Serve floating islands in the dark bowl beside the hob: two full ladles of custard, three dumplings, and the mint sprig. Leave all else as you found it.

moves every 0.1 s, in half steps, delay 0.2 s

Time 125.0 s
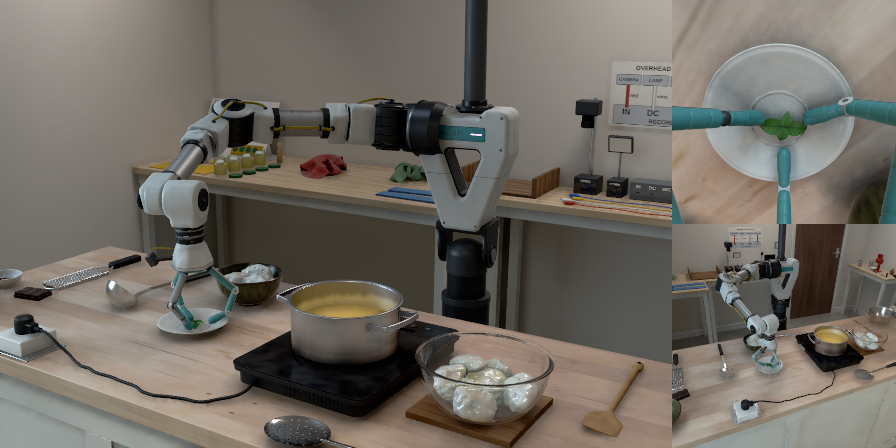C514 R425663661503600500533499594045t500471668i525514668m475514668e437562745

R502500498500508498500
R500500498501512496500
R502500498501512496500
R502500498
hold
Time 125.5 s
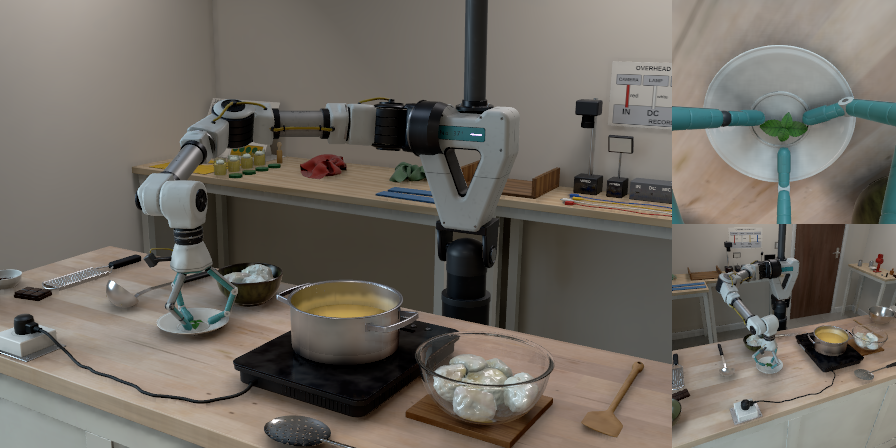C514 R425663660504600500537498593045t500471668i525514668m475514668e437562744

R502500500
hold
Rt500505500i495497500m505497500
Rt500511500i490494500m510494500
Rt500512500i489494500m510494500
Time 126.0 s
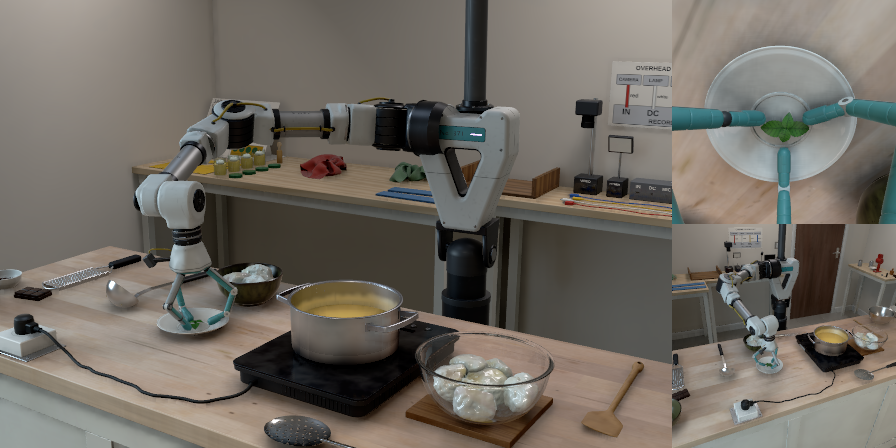C514 R425663660505600500540498592045t500472667i525514668m475514668e437563744

Rt500501500i498499499m502499499
Rt500501498i497499497m504497497
Rm505497496
Rt500504498i496499498m506496497
Rt500504499i497499500m506496498
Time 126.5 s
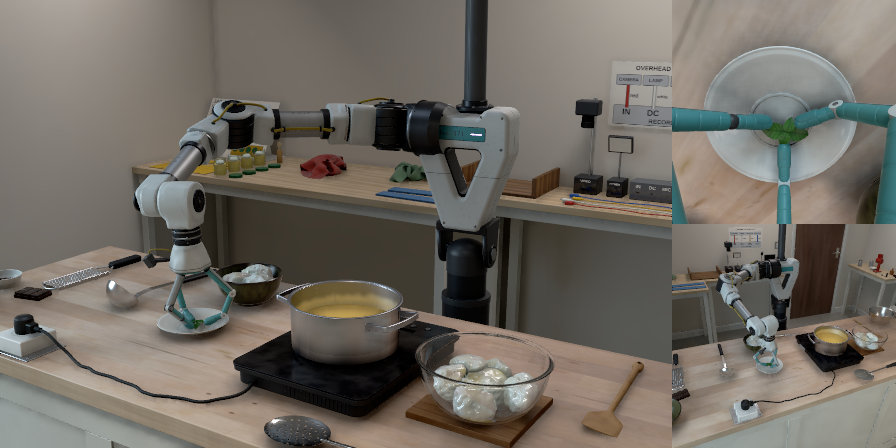C514 R425664660505600500540497592028t500480666i517509666m481511667e437563744

hold
Ri496499499m505497498
hold
hold
hold
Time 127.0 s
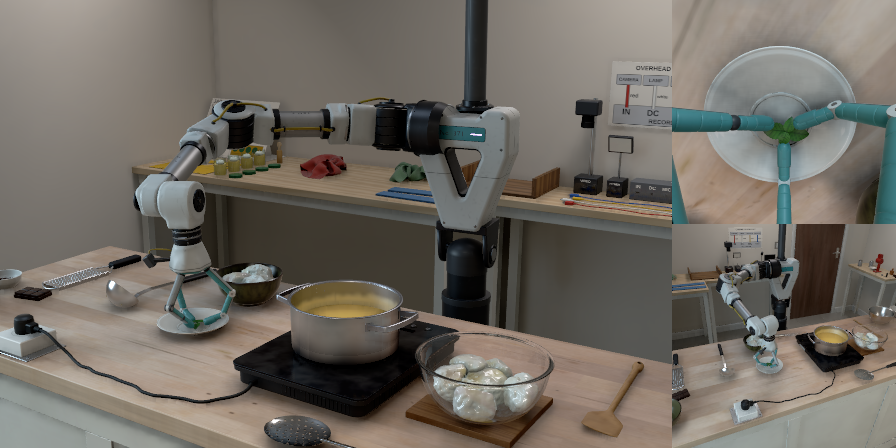C514 R425664660505600500540498592026t500481666i516509666m482511667e437563744

R504496501
hold
R504494501
hold
R502492500
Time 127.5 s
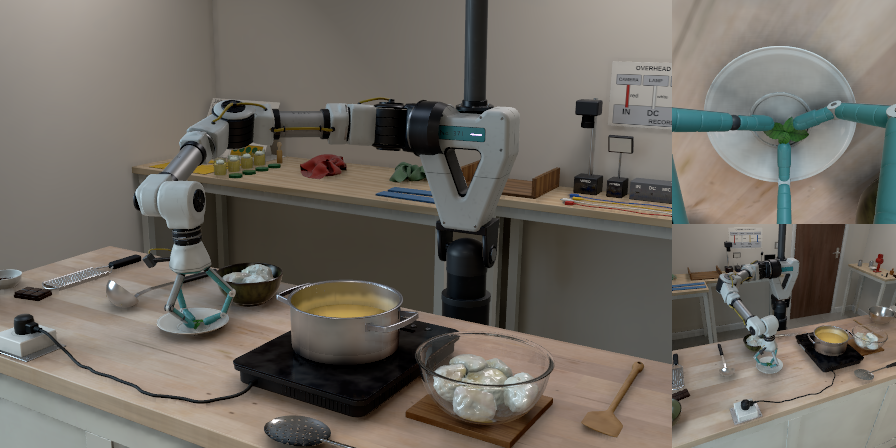C514 R425663660505600501540497592025t500481666i516508666m482511667e437563744

R502492500
R502492500
R503492503
R503492503
R504488501
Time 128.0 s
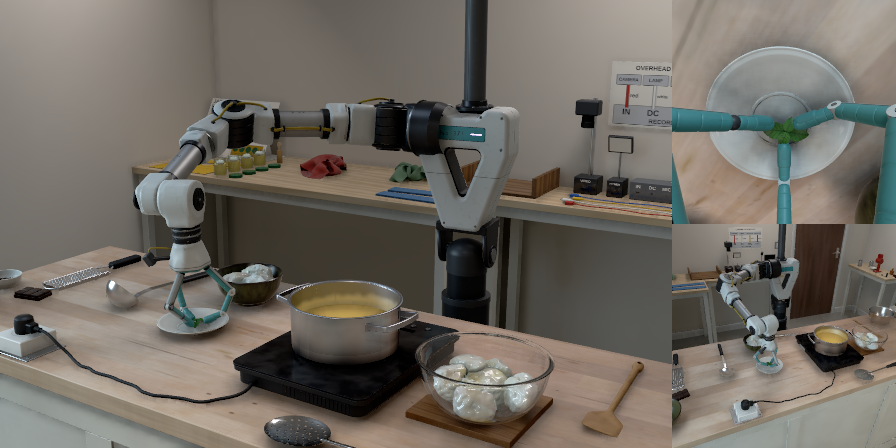C514 R425663660505600501540497592025t500481666i516508666m482510667e437563744

R502482500
R502474500
R502464500
R504454501
R504446501
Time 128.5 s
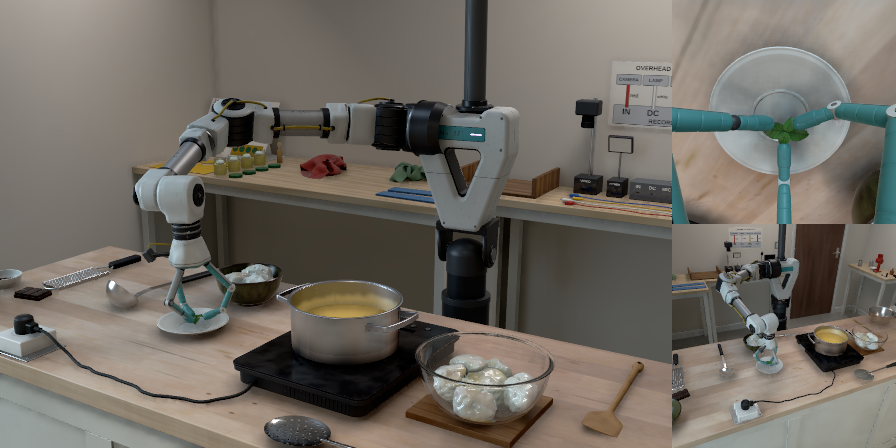C514 R425660660505600501540497592025t500481666i516508666m482510667e437562744

R504452501
R504462501
hold
hold
hold
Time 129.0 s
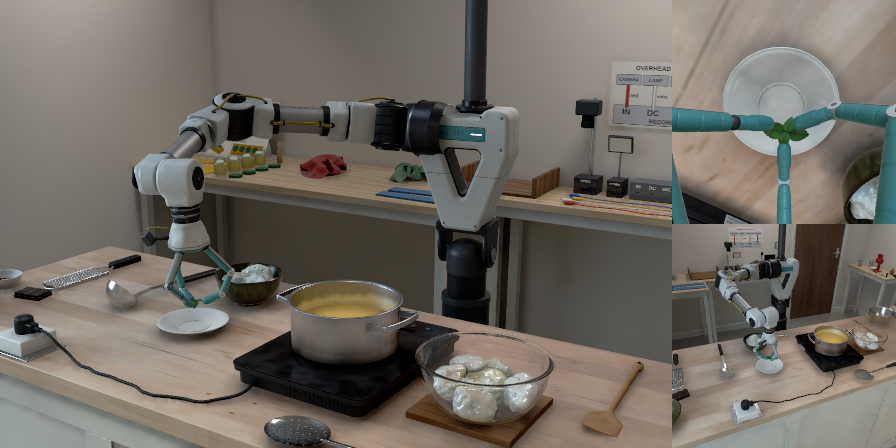C514 R425652660505600500540498592025t500481666i516508666m482510667e437559746

R502496500
hold
hold
R505494505
R508490510
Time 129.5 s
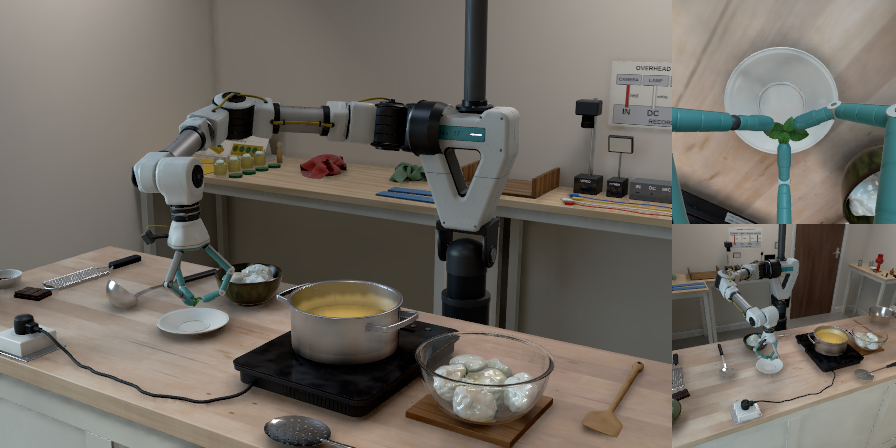C514 R425651660505600500540497592025t500481666i516508666m482510667e437558746

R515476524
R524464540
R536448559
R544442576
R550442587500500502500e496480591
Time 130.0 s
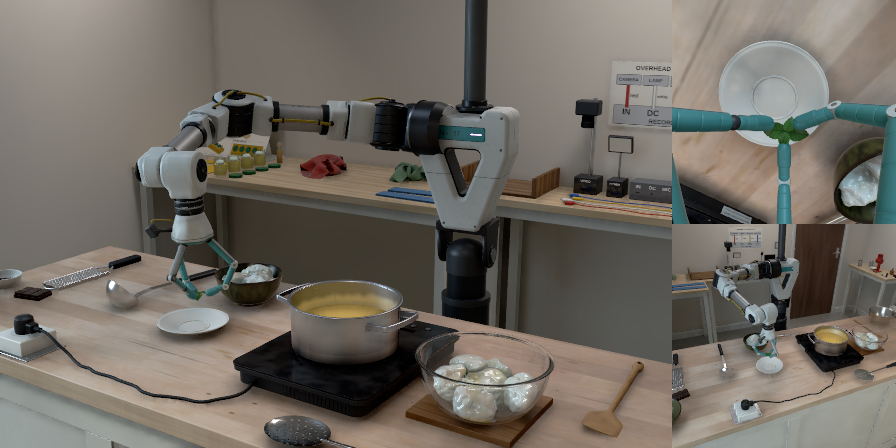C514 R427648664505600500540498592025t500481666i516508666m482510667e436557749

R554452596502500502500e498492600
R559468603501500504500e501502603
R562484606501500504500e504516608
R559498603501500504500e508522602
R556510595501500504500
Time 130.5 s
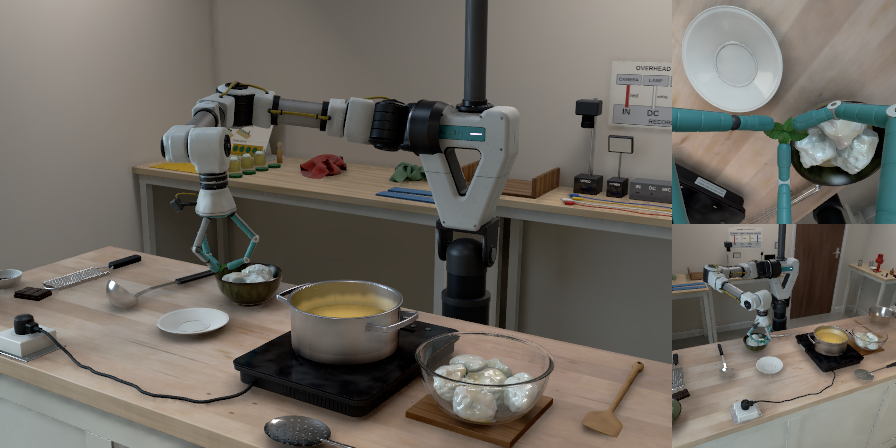C514 R437639682503600500540499592025t500481666i516508666m482510667e436554768

R548522578
R539532562502500502500
R528536547
R521536535
R515528524
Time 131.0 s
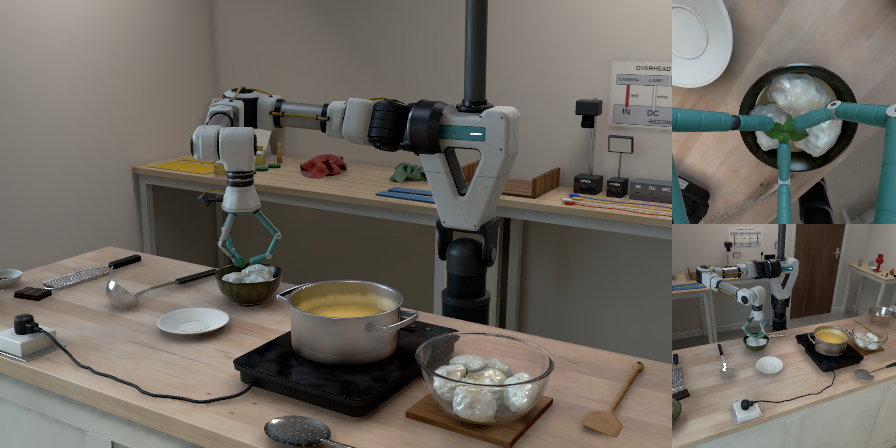C514 R446642698500600500540500592025t500481666i516508666m482510667e437559785

R511518515
hold
hold
hold
hold
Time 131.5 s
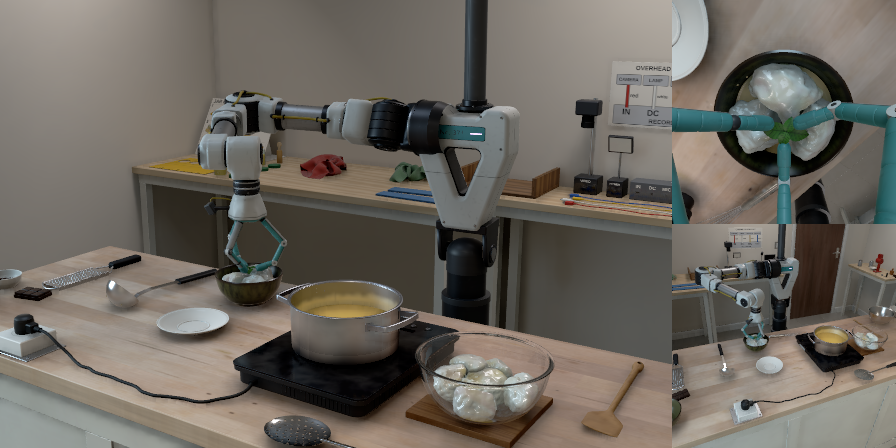C514 R448647702500600500540500592025t500481666i516508666m482510667e438562789

Rt500501500i498499499m504498499
Rt500496500i503502500m499500499
Rt500491501i508505501m494503500
Rt500490501i509506501m492504501
Ri507505501
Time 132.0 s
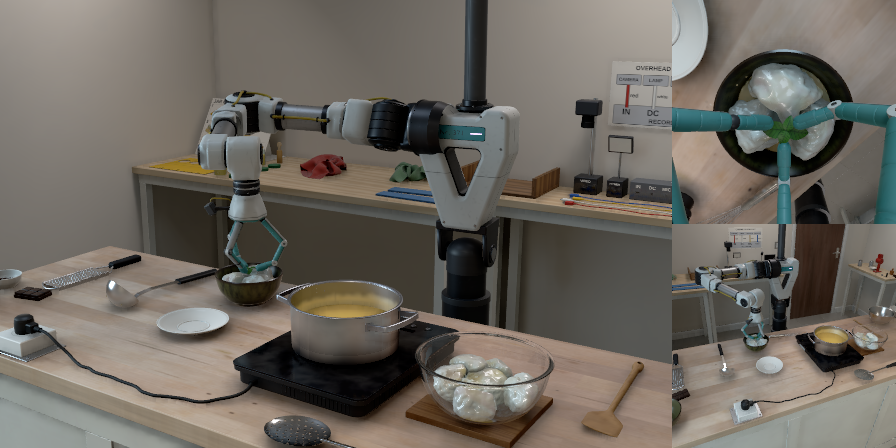C514 R448647702500600500540500592028t500479666i517509666m482510666e438562789

hold
hold
hold
hold
hold
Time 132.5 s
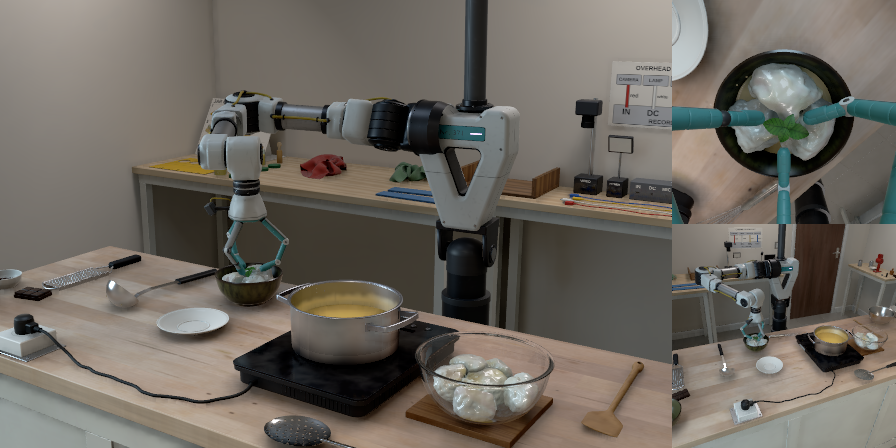C514 R448647702500600500540500592046t500471667i525515667m475514668e438562789

R504492501
R504484501
R504466501
R502448500
R501432506
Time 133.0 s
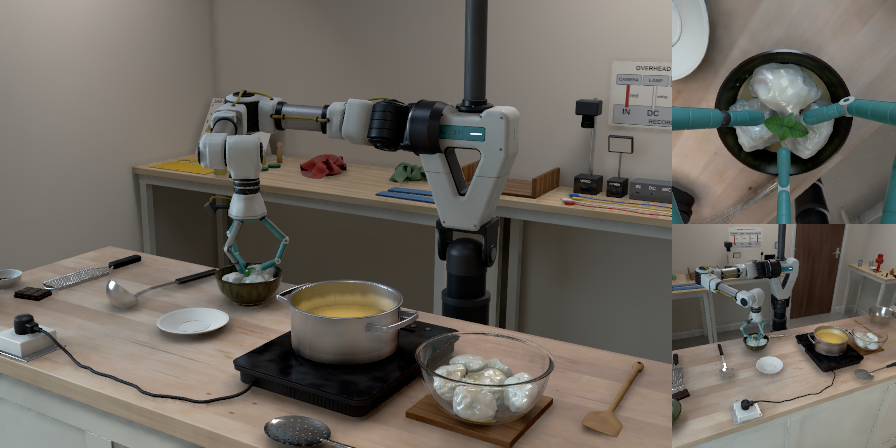C514 R448646702500600500540500592046t500471667i525515667m475514668e438562790

R496420516
R491412533
R482402551
R476398568
R472394578
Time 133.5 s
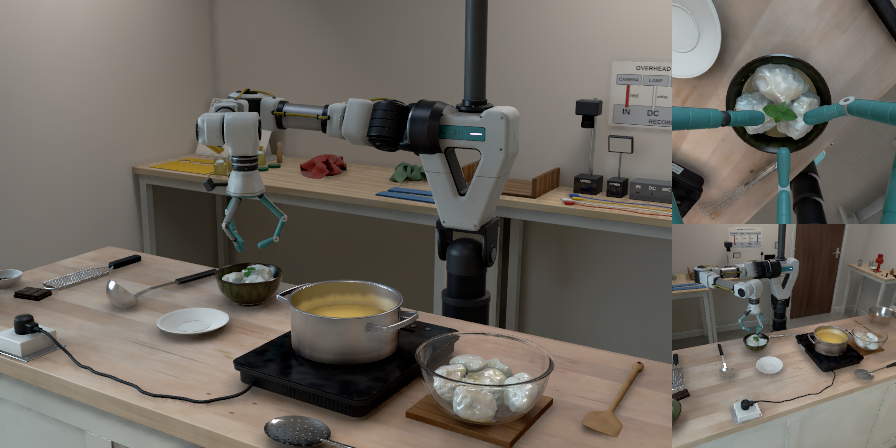C514 R447632705500600500540500592046t500471667i526515667m475514668e439561793

R469394581
R469394581
R473402576
R477414567
R485434550
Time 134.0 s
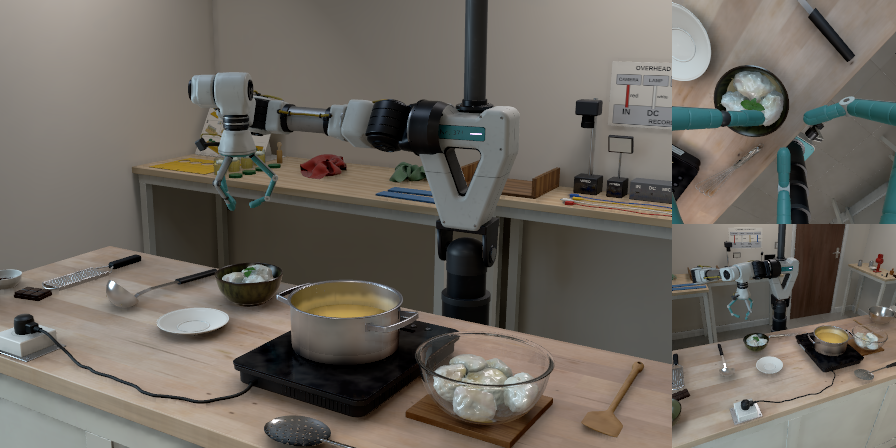C514 R440612720500600499540501592046t500471667i526515667m475514668e443565804

R491456531
R496474518
hold
hold
hold
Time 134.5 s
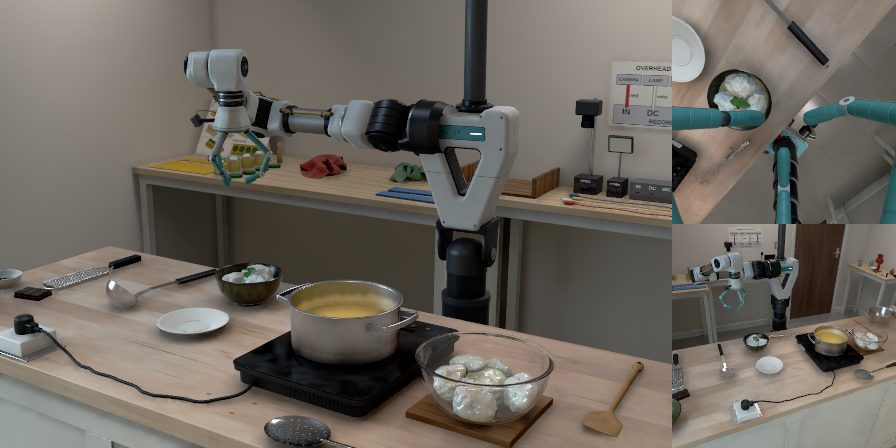C514 R437601728500600500540500592046t500471667i526515667m475514668e445566808

hold
hold
hold
hold
hold
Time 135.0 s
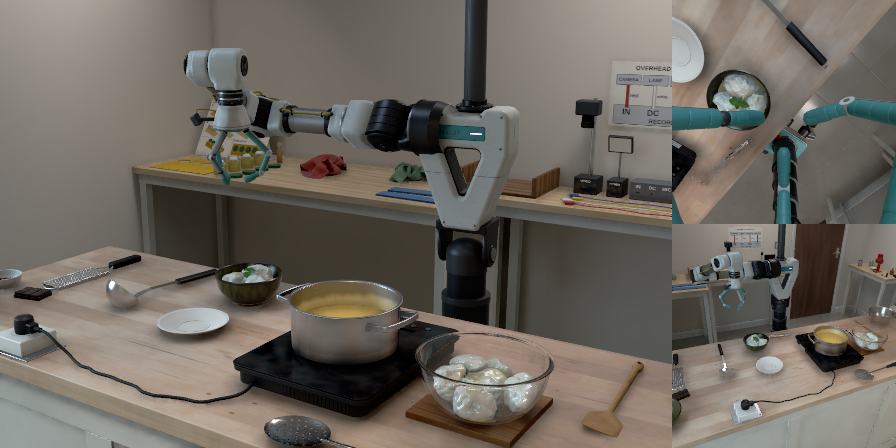C514 R437601729500600500540500592046t500471667i526515667m475514668e445566808

hold
hold
hold
hold
hold
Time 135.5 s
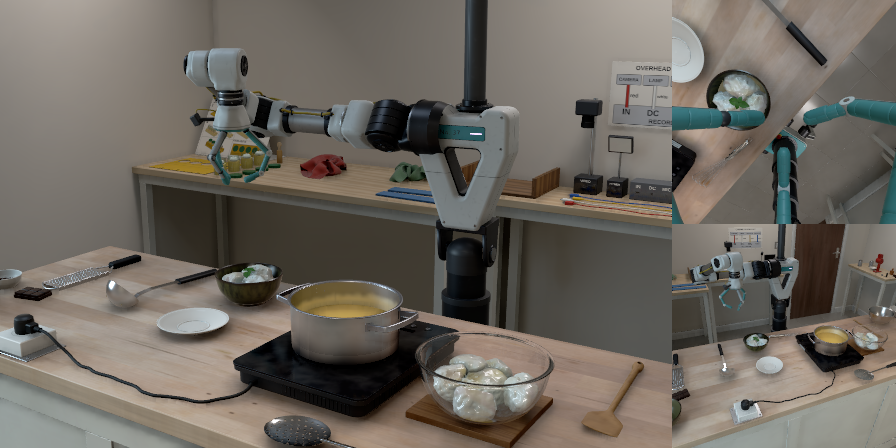C514 R437601729500600500540500592046t500471667i526515667m475514668e445566808

hold
hold
hold
hold
hold
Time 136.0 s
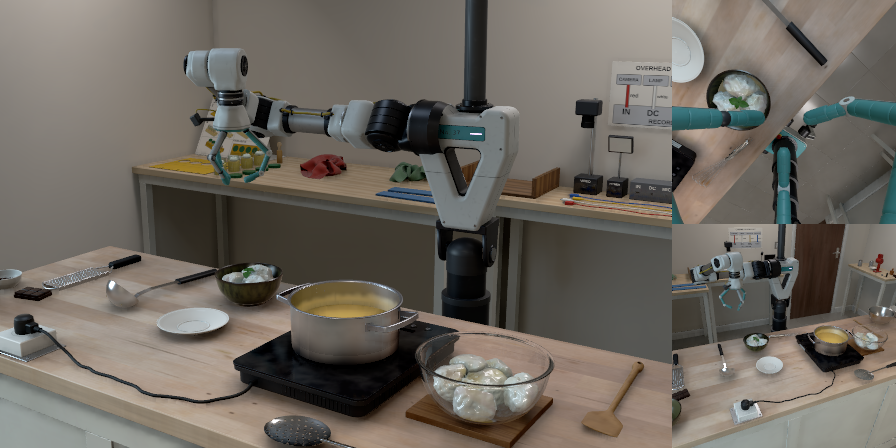C514 R437601729500600500540500592046t500471667i526515667m475514668e445566808

hold
hold
hold
hold
hold
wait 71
done
